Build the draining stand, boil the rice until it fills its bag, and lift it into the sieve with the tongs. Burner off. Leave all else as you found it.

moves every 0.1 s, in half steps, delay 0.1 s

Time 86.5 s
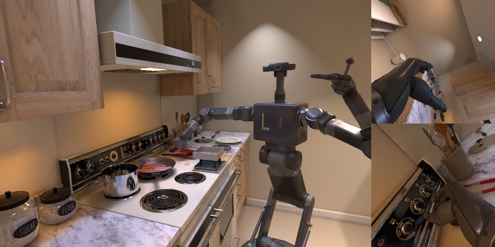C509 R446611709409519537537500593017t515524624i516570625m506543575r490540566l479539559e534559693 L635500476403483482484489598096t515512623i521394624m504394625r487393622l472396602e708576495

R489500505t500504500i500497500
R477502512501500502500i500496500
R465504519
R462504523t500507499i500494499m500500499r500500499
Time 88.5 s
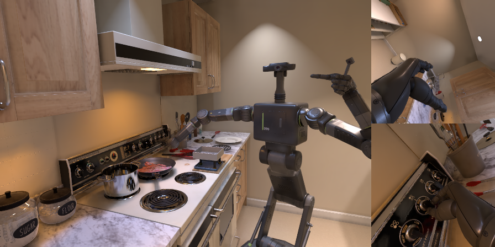C509 R436613714409518537537500593000t515538625i516556627m506543575r490540566l478539559e530563686 L635500476403483482484489598096t515512623i521394624m504394625r487393622l472396602e708576495

Rt503526487i506468484m500500497
R501496497i506470485m500500497r500500497
Rt503526488m500500497r500500497l501501498
Rm500500497l501501498
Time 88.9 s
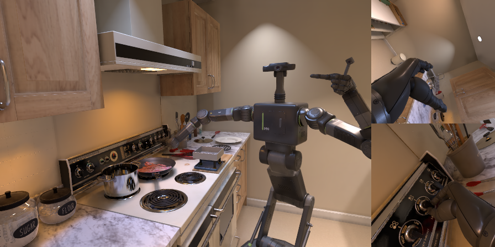C509 R436613715409518537538500593000t515539624i516553626m506543571r491540562l479539556e530563686 L635500477403483482484489598096t515512623i521394624m504394625r487393622l472396602e708576495

Rm500500497r500500497l500500498
Rm500500497r499500497l500500498
hold
R500496496495502503500m500500497r500501498l500501498
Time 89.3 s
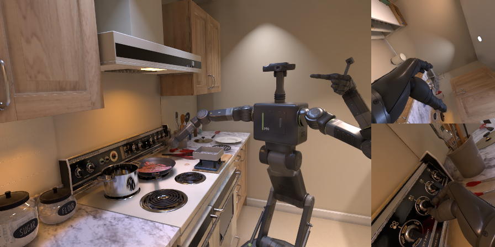C509 R436613715409518537538500593000t515539624i516553626m506543567r490540559l479540553e530563686 L635500477403483482484489598096t515512623i521394624m504394625r487393622l472396602e708576495

R498498489487502506500
R496498486480504510500
R496498481476504510500m500501498r499501499l500501499
R494496478470504511500
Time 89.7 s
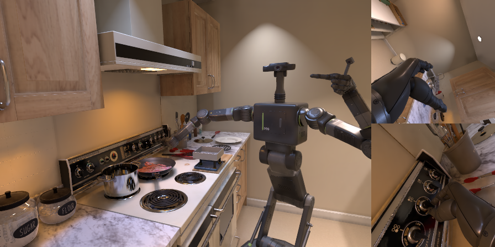C509 R436613714409517538540511591000t515540623i516554626m506543565r491541558l479541552e530562686 L635500477403483482484489598096t515512623i521394624m504394625r487393622l472396602e708576495

R492494475468504513500
R493494476469504514500i506469484m500501499r500501499
R492492479471504513500
R494490483472502512500t501523489r500502499
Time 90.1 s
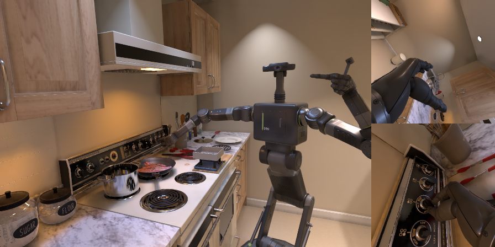C509 R435613712409518538542534584000t517541623i516555626m506545563r490542556l478541551e531561687 L635500477403483482484489598096t515512623i521394624m504394625r487393622l472396602e708576495

R493488485472502512500
R493488485476502510500
R493486485478502511500
R495488489485502507500t499522490
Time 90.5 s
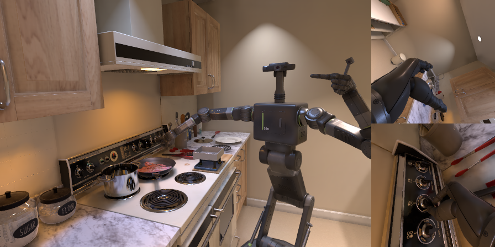C509 R434612711409518538542552575000t518541623i516556627m506545563r490543556l478542551e532559690 L635500477403483482484489598096t515512623i521394624m504394625r487393622l472396602e708576495

R495490489493500504500
hold
Rt499520490i507466483
hold
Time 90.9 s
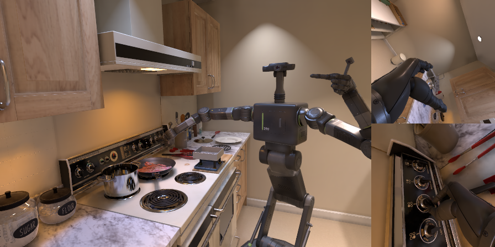C509 R434612711410519538542556571000t517542623i516556627m506545563r490543556l478542551e533559691 L635500477403483482484489598096t515512623i521394624m504394625r487393622l472396602e708577495

R501496497500500500500
hold
Rt498521490
hold
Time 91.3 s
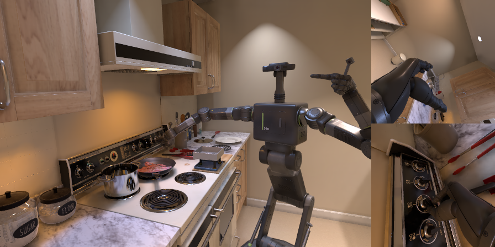C509 R434612711410519539542557571000t517541623i516555626m506545563r490543556l478542551e533559691 L635500476403483482483489598096t515512623i521394624m504394625r487393622l472396602e708577495

R501496497500500500500
hold
R501496497
hold
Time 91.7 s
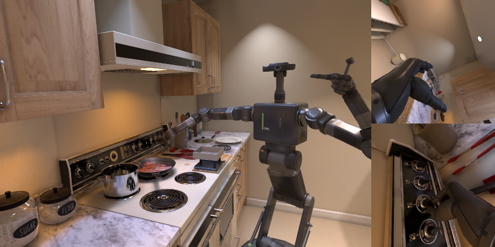C509 R434612711410520539543557570000t517541623i516555626m506545563r490543556l478542551e533559691 L635500476403483482484489598096t515512623i521394624m504394625r487393622l472396602e708576495

R502496499500500500500
hold
Rt497523490
hold
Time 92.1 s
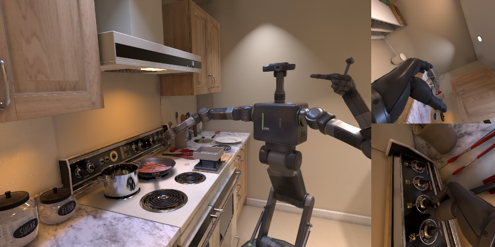C509 R434612711410520539543557570000t517540623i516554626m506545563r490543556l478542551e533559691 L635500476403483482484489598096t515512623i521394624m504394625r487393622l472396602e708576495

hold
R501496497t498513495i503481493
Rt500501499i500498499
Rt500499500i499500500
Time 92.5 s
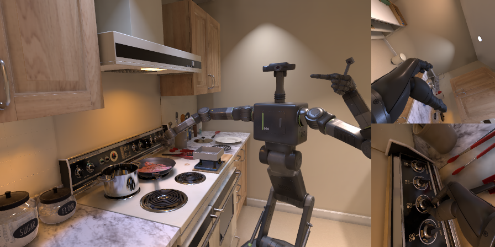C509 R434613711410520539543557570000t517540624i521555627m506545563r490543556l478542551e533559691 L635500476403483482484489598096t515512623i521394624m504394625r487393622l472396602e708576495

Rt499498500i496501500
Rt500498500i499502500
Ri499502499
Rt500492500i498509498m500499504r500499502l500499502
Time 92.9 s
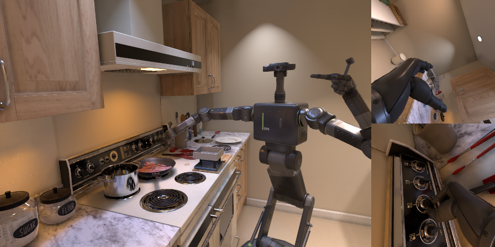C509 R434612711410520539543557570000t517537624i517557627m506545563r490543556l478542551e533559691 L635500476403483482484489598096t515512623i521394624m504394625r487393622l472396602e708576495

Rt499487500i498516496m500499506r500498506l500499503
R502498499t499487501i499518496m500499504r500499504l501497504
Rt499493500i500509499m500499506r500497504l501499505
Rt499497500i500501501m500500505r500498504l500500503
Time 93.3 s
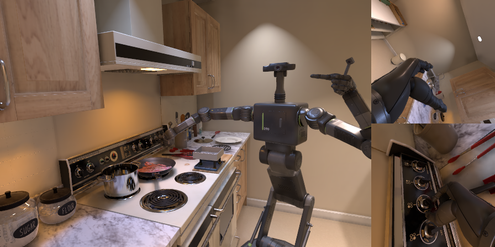C509 R434612711410520539543557570019t516525624i515573623m506544568r490541561l479539555e533559691 L635500476403483482484489598096t515512623i521394624m504394625r487393622l472396602e708576495

Ri500497502m500500505l500500503
R509496495501498502500t500498500m500500503
R521490485502496503500r500501502
R542486481503496501500t500494500i500505500l501500501
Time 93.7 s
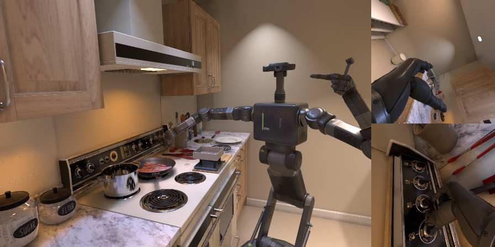C509 R435612711410519538542557571020t515523624i515571626m506543573r490539564l478539558e533559692 L635500476403483482484489598096t515512623i521394624m504394625r487393622l472396602e708576495

R567486483501496495500t500489500i500511500
R577492493499494487500t500489500i500511500l500500501
R571498506499490475500
R558504514498488466500
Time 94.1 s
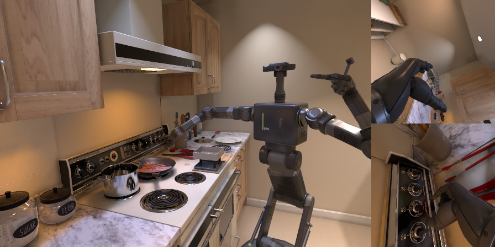C509 R448610708409525534542554573035t515513624i515582626m506543574r490540566l479539559e541557702 L635500476403483482484489598096t515512623i521394624m504394625r487393622l472396602e708576495

R550508517499488463500
R546508519499488463500
R546508519499486463500
R546508519499486463500
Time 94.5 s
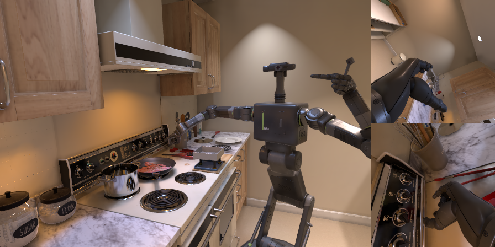C509 R459613712416548526548543577038t515511624i515583626m506543574r490540566l478539560e549556711 L635500476403483482484489598096t515512623i521394624m504394625r487393622l472396602e708576495

R545508517499486463500
R545508517499488463500
R544508518499488463500
R544510518499486463500e525506515
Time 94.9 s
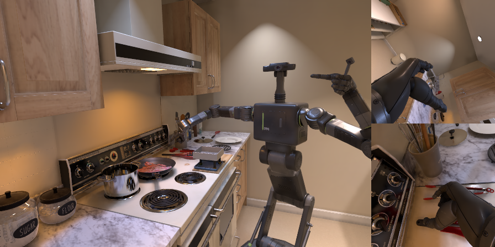C509 R469616715429568518550531581038t515511624i515583626m506543574r490540566l478539560e556556717 L635500477403483482484489598096t515512623i521394624m504394625r487393622l472396602e708576495

R544510518498486462500
R544510518499488463500
R544510518499488463500
R543510516499486463500
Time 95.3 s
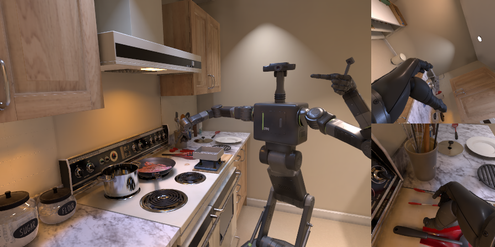C509 R479619719448585511549518585038t515511624i515583626m506543574r490540566l478539560e560556720 L635500477403483482484489598096t515512623i521394624m504394625r487393622l472396602e708576495

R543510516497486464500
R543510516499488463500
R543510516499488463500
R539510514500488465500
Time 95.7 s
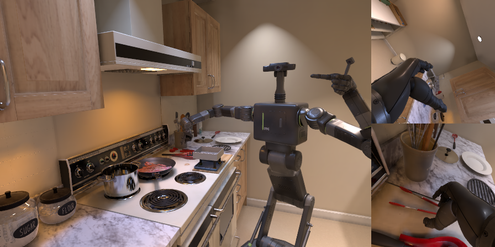C509 R489622723471596506544507590038t515511624i515583626m506543574r490540566l478539560e563555721 L635500477403483482484489598096t515512623i521394624m504394625r487393622l472396602e708576495

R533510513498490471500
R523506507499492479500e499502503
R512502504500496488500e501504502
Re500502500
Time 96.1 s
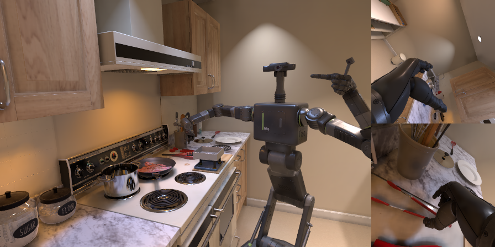C509 R496624726489599504538501593038t515511624i515583626m506543574r490540566l478539560e563555721 L635500477403483482484489598096t515512623i521394624m504394625r487393622l472396602e708576495

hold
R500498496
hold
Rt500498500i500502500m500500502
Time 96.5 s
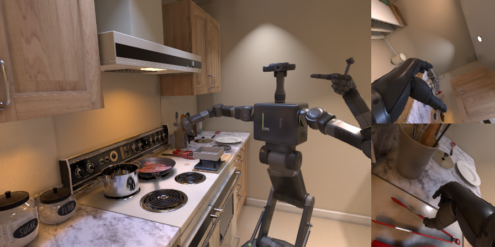C509 R496624726490599504538500592038t515511624i515583626m506543574r490540566l478539560e563555721 L635500477403483482484489598096t515512623i521394624m504394625r487393622l472396602e708576495

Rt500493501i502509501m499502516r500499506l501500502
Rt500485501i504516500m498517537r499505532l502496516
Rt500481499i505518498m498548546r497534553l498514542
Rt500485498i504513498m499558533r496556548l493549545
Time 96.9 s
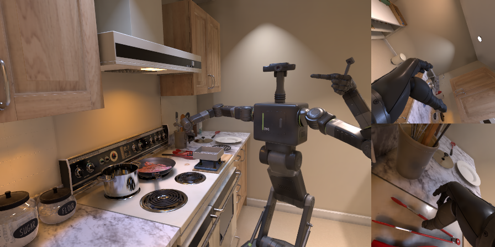C509 R496624726490599504538500592059t515499625i518596626m505551602r490539586l480536570e563555721 L635500477403483482484489598096t515512623i521394624m504394625r487393622l472396602e708576495

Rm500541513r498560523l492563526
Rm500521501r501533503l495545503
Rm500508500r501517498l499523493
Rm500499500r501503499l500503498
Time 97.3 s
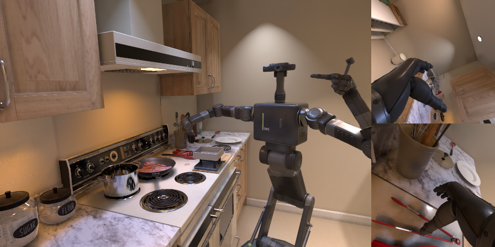C509 R496624726490599504538500592096t515488623i521605624m504603625r487601623l472596607e563555721 L635500477403483482484489598096t515512623i521394624m504394625r487393622l472396602e708576495

R499500494t500506501i500494501m500490500r500495499l500493503
R501502490t500511501i500488501m500488500r500490499l500489504
R502502487t500514501i500488501m500488500r500489500l500488502
R501504486t500513500i500489500m500488500r500488500l500495500
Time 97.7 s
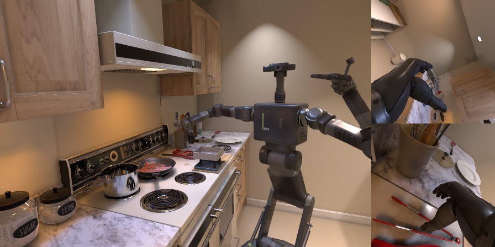C509 R496625725490599504538500592084t515496624i521596626m504594625r488596621l472588609e563555721 L635500477403483482484489598096t515512623i521394624m504394625r487393622l472396602e708576495

R501504486t500512500i500489500m500488500r500488500l500496500
R501504486t500512500i500490500m500495500r500489500l500498500
R501504486t500505500i501496500m500495500r500495500
R501504486500498500500t500504500i501496500r500496500
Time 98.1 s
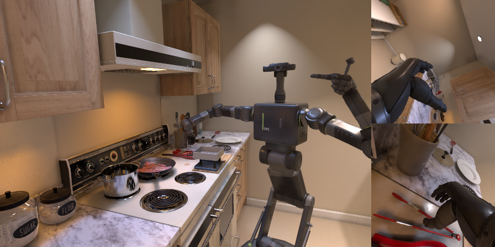C509 R496626722490599504538500592056t515511624i521583626m504583625r488582622l473582609e562555721 L635500477403483482484489598096t515512623i521394624m504394625r487393622l472396602e708576495

R502504487t500504500i500497500m500498500
R502504487t500499500i500500499r500499500
R503504486t500503500i500498500m500498500
R502504485t500500499m500499500
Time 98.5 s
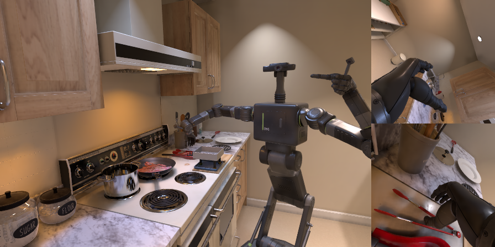C509 R496627720490599504537500593052t515514624i521581625m504580625r488580622l473582609e561555720 L635500477403483482484489598096t515512623i521394624m504394625r487393622l472396602e708576495

R502502487t500501500
R501502486
R501504486
R501504486
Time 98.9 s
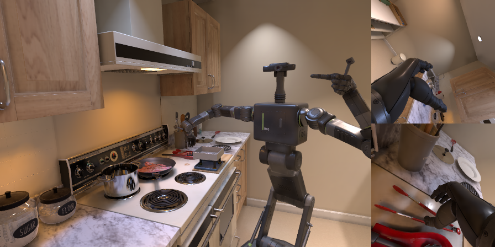C509 R497628718490599504537500593050t515514624i521579626m504579625r488580622l473582609e561555720 L635500477403483482484489598096t515512623i521394624m504394625r487393622l472396602e708576495

R502504487
R502504487499500498500
R499502491
hold
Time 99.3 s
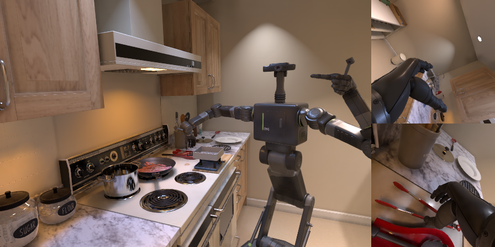C509 R497629715490599503537500593050t515515624i521579626m504579625r488580622l473582609e560555719 L635500477403483482484489598096t515512623i521394624m504394625r487393622l472396602e708576495

R501498497
hold
hold
hold
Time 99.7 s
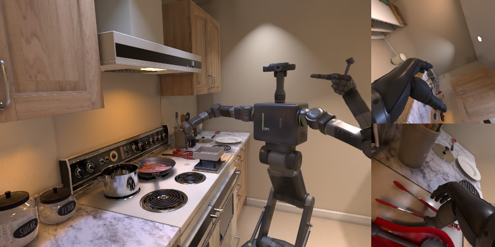C509 R497629715490599503537500593050t515515624i521579626m504579625r488580622l473582609e559555719 L635500477403483482484489598096t515512623i521394624m504394625r487393622l472396602e708576495

hold
R498498497
hold
R498498497
